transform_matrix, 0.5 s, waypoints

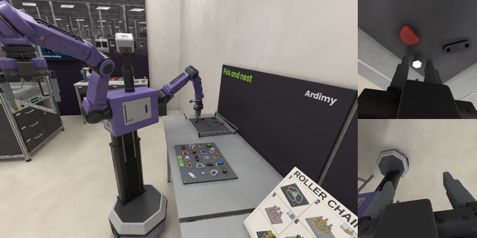R 350 -472 1369, 0 0 -100, 0 -100 0, 94. L 73 695 922, 0 -1 -100, 3 -100 1, 32. Base. Camera 996 -501 1515, -65 65 -39, 70 71 1
right matrix: 1.000 0.000 0.000 0.350 0.000 -1.000 0.000 -0.472 0.000 0.000 -1.000 1.369; gripper: 0.094
left matrix: 1.000 0.028 0.003 0.073 0.028 -1.000 -0.007 0.695 0.003 0.008 -1.000 0.922; gripper: 0.032
base: 0.000 0.000 0.000

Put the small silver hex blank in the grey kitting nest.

right matrix: 1.000 -0.001 0.001 0.350 -0.001 -1.000 0.000 -0.472 0.001 0.000 -1.000 1.369
left matrix: 1.000 0.027 0.004 0.073 0.027 -1.000 -0.005 0.695 0.003 0.005 -1.000 0.911
